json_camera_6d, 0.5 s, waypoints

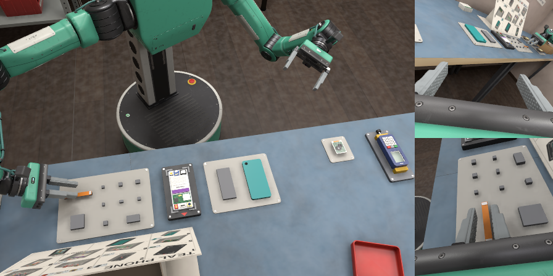R -373 143 972, 81 20 56, 18 81 -55, 23. L 313 -204 1168, -53 79 -32, -82 -57 -4, 110. Base. Camera 1755, 2 -57 -82
{"right": {"position": [-0.373, 0.143, 0.972], "rotation": [0.563, -0.547, -0.619, 0.179, 0.813, -0.555], "gripper": 0.023}, "left": {"position": [0.313, -0.204, 1.168], "rotation": [0.210, -0.247, -0.946, -0.824, -0.565, -0.036], "gripper": 0.110}, "base": [0.000, 0.000, 0.000]}

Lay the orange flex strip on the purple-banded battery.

{"right": {"position": [-0.373, 0.153, 0.984], "rotation": [0.564, -0.550, -0.616, 0.182, 0.810, -0.557], "gripper": 0.023}, "left": {"position": [0.313, -0.204, 1.168], "rotation": [0.211, -0.248, -0.946, -0.824, -0.566, -0.035], "gripper": 0.110}, "base": [0.000, 0.000, 0.000]}
